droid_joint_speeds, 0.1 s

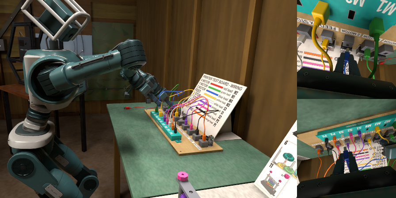R joints 113 28 -113 121 55 -74 102, 497 -76 168, 71 0 -71, 0 100 -1, 13. L joints 99 26 -118 87 51 -50 84, 649 126 84, 70 0 -71, 0 100 0, 13. Torso joints 335. Base. Camera 169 -1109 467, 25 93 -25, 97 -25 3

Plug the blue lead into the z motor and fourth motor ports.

[0.00, 0.00, 0.00, 0.00, 0.00, 0.00, 0.00, 1.00, 0.00, 0.00, 0.00, 0.00, 0.00, 0.00, 0.00, 1.00, 0.000, 0.000, 0.000, 0.00]
